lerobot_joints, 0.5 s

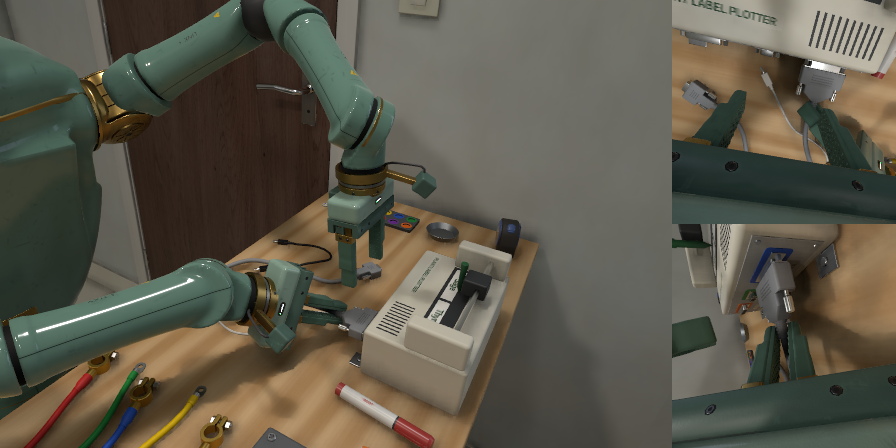R joints 86 -10 -86 66 -142 31 -88, 588 279 844, 40 80 -44, 7 -51 -86, 10. L joints -29 144 29 89 145 -72 54, 600 325 913, 10 2 -99, 13 -99 -1, 74. Torso joints 180. Camera 901 -163 1301, -51 70 -49, 79 61 5
{"right_j1.pos": 86.4, "right_j2.pos": -9.8, "right_j3.pos": -86.3, "right_j4.pos": 65.8, "right_j5.pos": -141.9, "right_j6.pos": 31.3, "right_j7.pos": -88.4, "right_grip.pos": 9, "left_j1.pos": -29.0, "left_j2.pos": 143.8, "left_j3.pos": 29.2, "left_j4.pos": 89.3, "left_j5.pos": 144.7, "left_j6.pos": -71.6, "left_j7.pos": 54.0, "left_grip.pos": 67, "t1.pos": 180.3}

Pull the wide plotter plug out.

{"right_j1.pos": 86.9, "right_j2.pos": -9.2, "right_j3.pos": -87.1, "right_j4.pos": 66.7, "right_j5.pos": -139.4, "right_j6.pos": 30.6, "right_j7.pos": -90.0, "right_grip.pos": 0, "left_j1.pos": -29.5, "left_j2.pos": 142.9, "left_j3.pos": 30.7, "left_j4.pos": 89.8, "left_j5.pos": 143.4, "left_j6.pos": -72.5, "left_j7.pos": 55.4, "left_grip.pos": 67, "t1.pos": 180.1}
